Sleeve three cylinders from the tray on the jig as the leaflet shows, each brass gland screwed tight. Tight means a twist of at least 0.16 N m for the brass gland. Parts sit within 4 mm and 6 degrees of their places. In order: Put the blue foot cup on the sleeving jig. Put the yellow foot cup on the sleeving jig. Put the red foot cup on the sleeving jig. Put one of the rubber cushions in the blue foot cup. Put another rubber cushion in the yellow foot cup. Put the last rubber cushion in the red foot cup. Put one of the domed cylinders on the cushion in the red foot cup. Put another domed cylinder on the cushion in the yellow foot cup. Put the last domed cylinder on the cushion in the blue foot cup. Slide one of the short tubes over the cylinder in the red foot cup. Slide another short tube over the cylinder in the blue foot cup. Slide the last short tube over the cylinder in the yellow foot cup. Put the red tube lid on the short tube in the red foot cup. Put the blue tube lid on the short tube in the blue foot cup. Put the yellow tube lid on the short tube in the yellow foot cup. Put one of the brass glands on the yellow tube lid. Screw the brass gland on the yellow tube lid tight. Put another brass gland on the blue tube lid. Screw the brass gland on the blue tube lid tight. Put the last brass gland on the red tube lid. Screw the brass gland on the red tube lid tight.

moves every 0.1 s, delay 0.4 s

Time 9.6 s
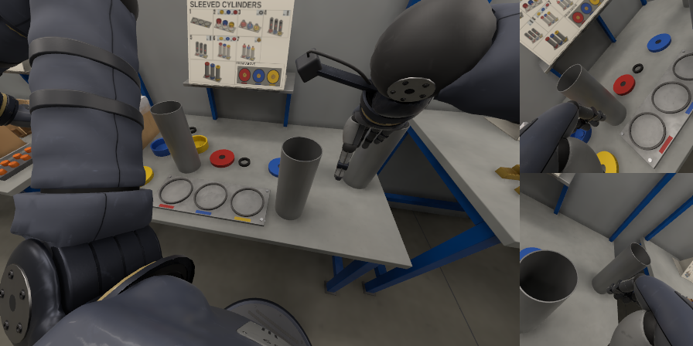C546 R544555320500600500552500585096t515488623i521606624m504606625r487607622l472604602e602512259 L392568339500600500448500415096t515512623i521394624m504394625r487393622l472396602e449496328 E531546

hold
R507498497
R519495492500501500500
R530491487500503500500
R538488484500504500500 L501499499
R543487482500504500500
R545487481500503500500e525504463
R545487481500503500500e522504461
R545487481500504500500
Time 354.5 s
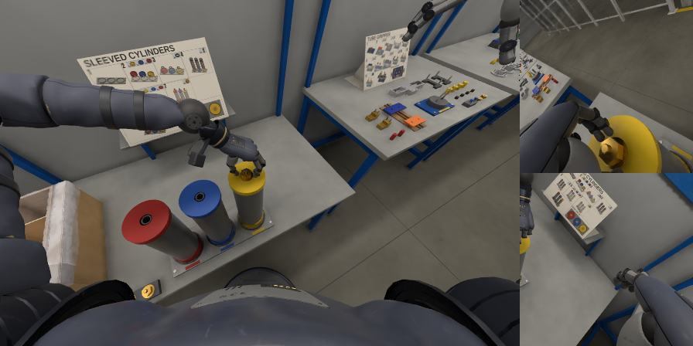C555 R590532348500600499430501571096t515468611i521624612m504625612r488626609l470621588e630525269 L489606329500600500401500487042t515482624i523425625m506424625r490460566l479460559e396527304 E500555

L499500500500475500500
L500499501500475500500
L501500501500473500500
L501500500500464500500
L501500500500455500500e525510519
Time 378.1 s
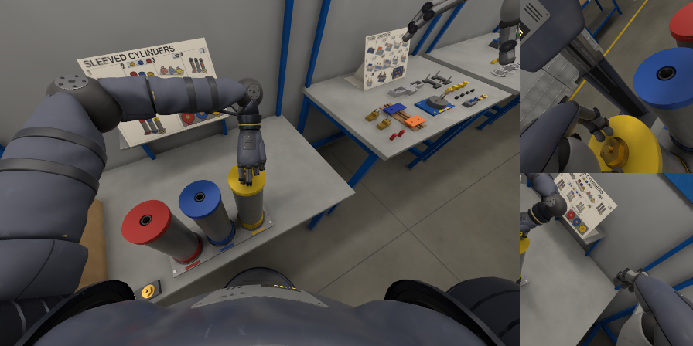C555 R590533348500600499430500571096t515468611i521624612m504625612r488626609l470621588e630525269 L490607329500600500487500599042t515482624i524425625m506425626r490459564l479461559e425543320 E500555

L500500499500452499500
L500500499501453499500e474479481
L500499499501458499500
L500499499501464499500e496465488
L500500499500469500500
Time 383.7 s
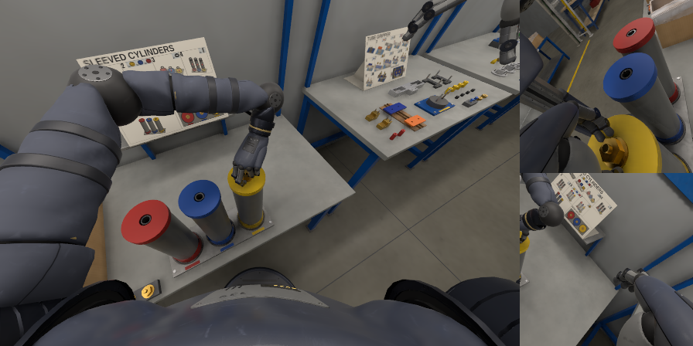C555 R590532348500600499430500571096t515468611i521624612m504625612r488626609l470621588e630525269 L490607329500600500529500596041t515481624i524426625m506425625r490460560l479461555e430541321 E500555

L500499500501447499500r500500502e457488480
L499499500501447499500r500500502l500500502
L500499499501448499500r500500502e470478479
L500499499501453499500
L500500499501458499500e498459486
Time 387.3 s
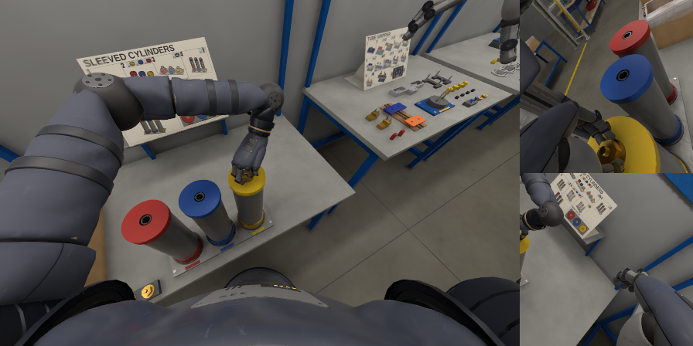C555 R590532348500600499430500571096t515468611i521624612m504625612r488626609l470621588e630525269 L489607329500600500551500586026t519473624i524433625m506431625r490458556l478459551e434543322 E500555

L500500500500468500500t497506500i500494500m500495500r500500502l501501502
L499500500500462500500t496505500m501496500r500501504l501502503e473503495
L499500500500458500500t496503500l500501502
L499499500500458500500l501502503e467498491
L499499500500461499500r500500502l501502503
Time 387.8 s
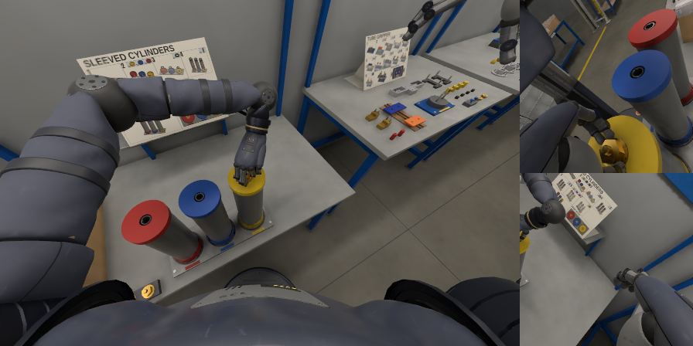C555 R590533348500600499430500571096t515468611i521624612m504625612r488626609l470621588e629525269 L489607329500600500519500598036t519479624i523428625m505427625r490459558l478459552e429544321 E500555

L500499500501469499500
L500500499500477499500r500500502l500500502
L500500500500486499500r500500502
L500500500
Lr500500502l500499501e500497500
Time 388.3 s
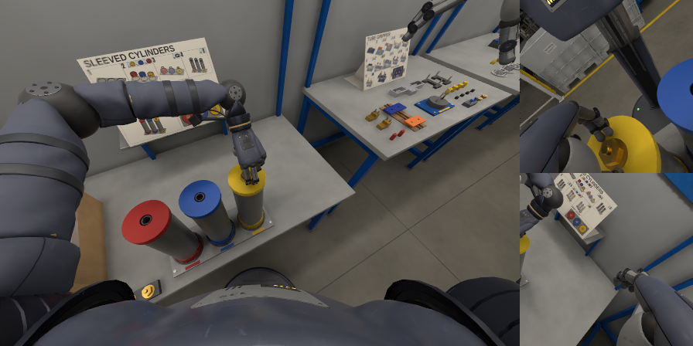C555 R590532348500600499430500571096t515468611i521624612m504625612r488626609l470621588e630525269 L489607329500600500452500588042t516482624i523425625m506425625r491460562l479462557e415544317 E500555

L500500500500500500500
Ll500499501
Lt499498500m500502500l500500501
L500500500500510500500t499495500i500503501m500505500
L500500500500523500500m500505500
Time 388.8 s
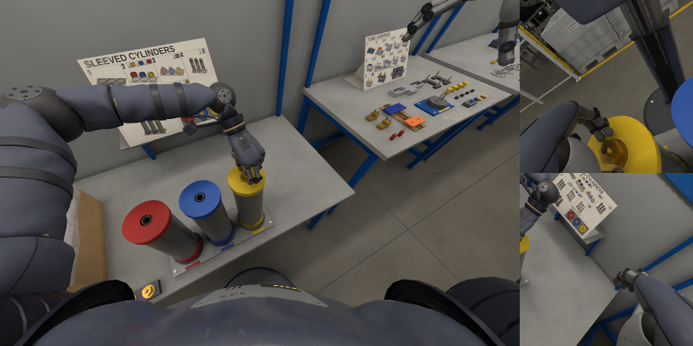C555 R590533348500600499430500571096t515468611i521624612m504625612r488626609l470621588e630525269 L490608329500600500438500578042t516482624i523425625m506425625r491460565l479461559e409545315 E500555

L501500500500529500500t500496500i500504500m500505500e526500510
L501499500500530501500t500496500i500506500m500504500
L500499500500528501500i500503499m500502499
L500500499500525500500t501490498i500505499m500504498r499500498l500499498
L499500499500531500500t501483495i499507498m500507497r500500497l501500497e525497506
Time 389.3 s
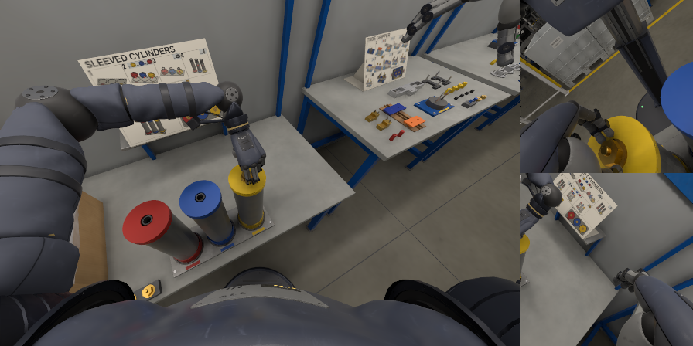C555 R590533348500600499430501571096t515468611i521624612m504625612r488626609l470621588e630525269 L490608329501600500462500593033t515477624i523428626m506430625r491460566l479461560e416545318 E500555

L499500500500541500500t501480494i499508498m500508497l501500497
L501500500500539501500t499480494i499510497m500510497r500500497l501499497
L501500499500530501500t496481494r500500497l501500498e518495502
L500499500501518500500t494482495i499510498l500500498
L499499500501508500500t492482494r500500497l500500498
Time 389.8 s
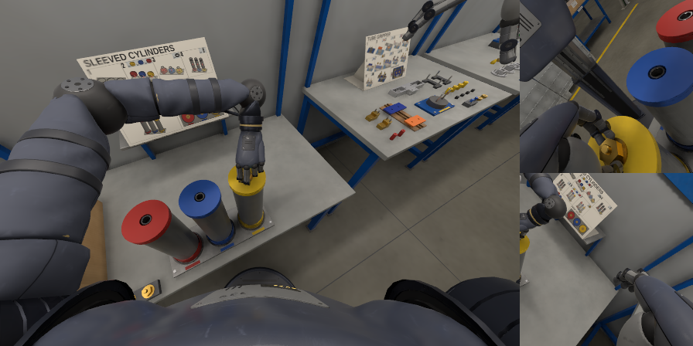C555 R590532348500600499430501571096t515468611i521624612m504625612r488626609l470621588e630525269 L489607329501600500523500597027t519474624i523432625m506432624r490460563l479461557e430544321 E500555

L499499499500502500500
Lt490482495i499508498m500508498r500499497l500499498
L500500500t490484495m500507498l500499498
Lt492485496i499506499
Lt495490497i500504499m501505498
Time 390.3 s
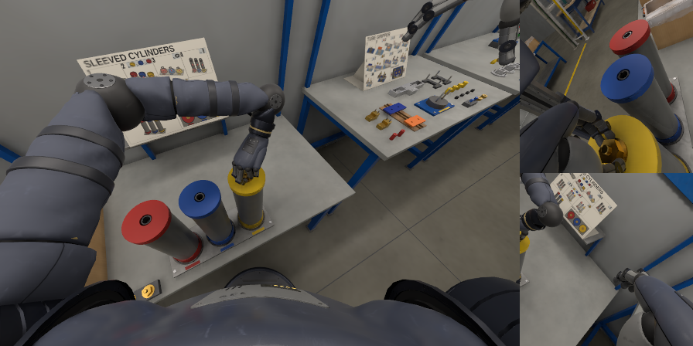C555 R590533348500600499430501571096t515468611i521624612m504625612r488626609l470621588e630525269 L490607329500600500551500586025t521474624i524433625m506433625r491460559l479460554e435543322 E500555

L500499499500500500500t499498500i500501500m500501500r500500501l500500501
L501499500500497500500t501501500i500499500m500499500
L501499500500491500500t501502500i500498500m500498500
L500500500500483500500t501503500i500496500m500497500
L500500500500473500500t500505500i500495500m500495500r500500501l500501501e482501497
L500500500500465500500t498505500i500495500m500495500r500500502l500500502
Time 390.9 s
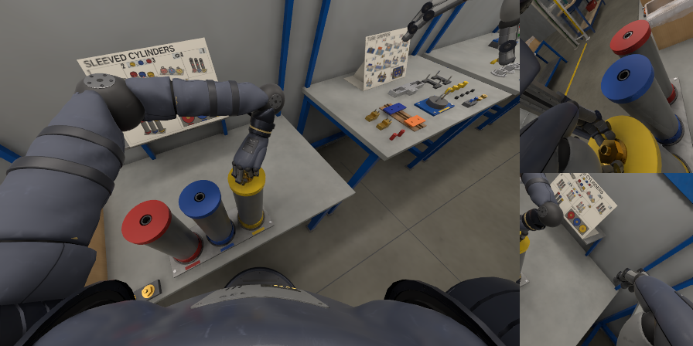C555 R590533348500600499430500571096t515468611i521624612m504625612r488626609l470621588e630525269 L489607329500600500550500586027t518475624i524433625m505432625r491459557l479459552e435543322 E500555

L499500500500460500500t497503500m501496500l500500502e471500494
L499500500500458499500r500500502l500500502
L499499500501459499500t498501500r499500502
L500499499500464500500l500500502e468500489
L500499499500473500500r500500502
